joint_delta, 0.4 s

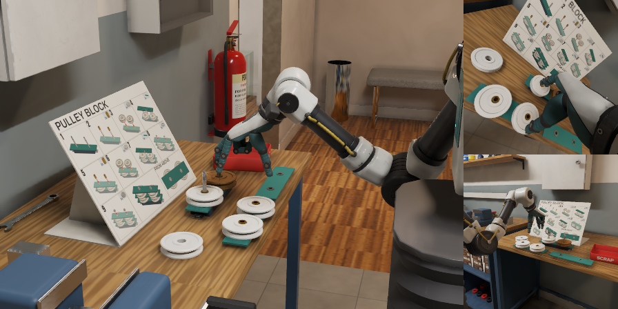R joints 18 21 115 17 -94 9, 493 -323 978, 0 -3 -100, 100 -4 0, 96, tips 15 -12 123, 24 104 125, 6 106 126, -10 40 66, -22 39 60. Torso joints 388. Base. Camera 162 1005 1485, 25 -91 -33, -97 -26 0

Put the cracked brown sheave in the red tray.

R581585308601607451500t500499501i500502499m500500500r500500500l501500499 B500500500
